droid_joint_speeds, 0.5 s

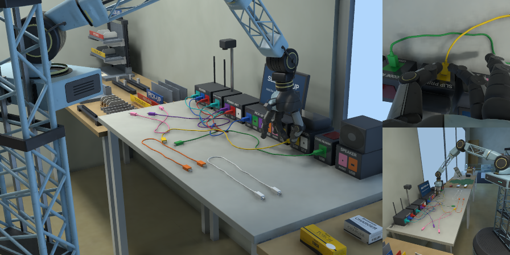R joints 51 63 19 81 -34 36 -85, 670 -511 57, 4 -9 -99, 35 93 -7, 10, tips 0 -20 174, 30 97 175, 0 13 176, -30 96 176. Torso joints 635. Base. Camera -931 -1194 705, 78 53 -33, 55 -83 -4

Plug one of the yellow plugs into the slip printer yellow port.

[0.00, 0.02, 0.01, -0.06, 0.01, 0.03, -0.02, 1.00, 0.000, 0.000, 0.000, 0.000, 0.000, 0.000, 0.000, -0.003, -0.002, 0.000, -0.002, 0.000, 0.000, 0.000, 0.000, 0.000]
